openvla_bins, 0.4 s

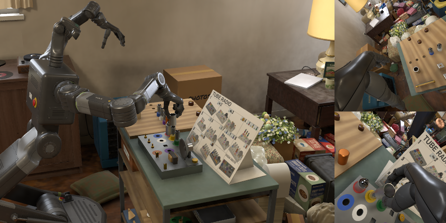R 28 18 2097, 0 92 39, 87 -19 46, 26, tips 14 24 124, 24 65 126, 6 65 125, -10 42 56, -22 42 51. L -294 -360 2379, -1 92 39, -88 18 -44, 96, tips 15 12 123, 21 -106 124, 4 -106 125, -13 -107 122, -28 -104 102. Base. Camera 1006, 1 -92 -39

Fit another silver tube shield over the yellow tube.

131 130 130 131 127 132 32 128 128 128 128 128 128 128 128 128 128 128 128 128 128 128 128 128 128 128 128 128 255 128 128 128 128 128 128 128 128 128 128 128 128 128 128 128 128 128 128
